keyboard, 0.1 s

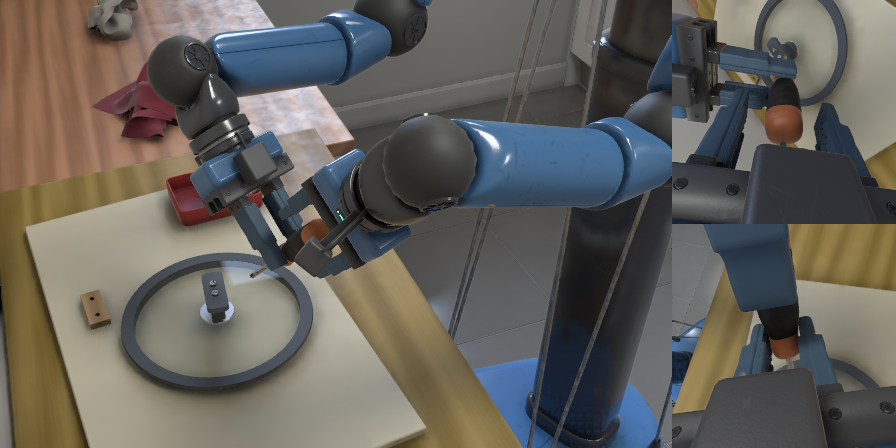R -61 603 718, 49 71 -51, -72 0 -70, 26. L -31 559 685, -45 74 49, 52 67 -53, 60. Base. Camera 801, -1 62 78, 100 1 0

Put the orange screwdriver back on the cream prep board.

R> x26 L> d12 r10 s14
